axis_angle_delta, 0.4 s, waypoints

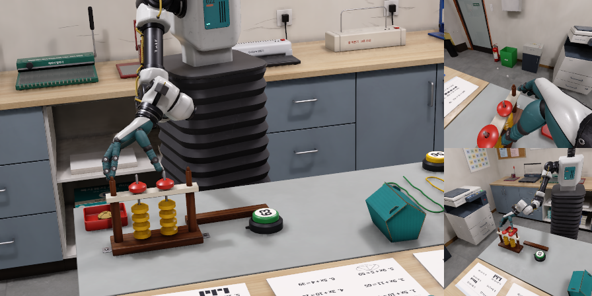R 588 -467 982, 56 -8 -82, -11 -99 2, 96, tips 15 -13 123, 21 103 125, 4 106 126, -13 105 122, -28 100 105. Base. Camera 2211 -931 1590, -87 37 -32, 41 91 -6

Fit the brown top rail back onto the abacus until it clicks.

position: 0.0 1.5 0.1; rotation: -0.19 0.37 0.91 4.4; gripper: 7.5; thumb: 0.0 1.7 0.2; index: 0.0 -1.0 0.0; middle: 0.0 -1.3 0.0; ring: 0.0 -1.3 -0.1; little: 0.0 -1.2 0.5
base: 0.0 0.0 0.0
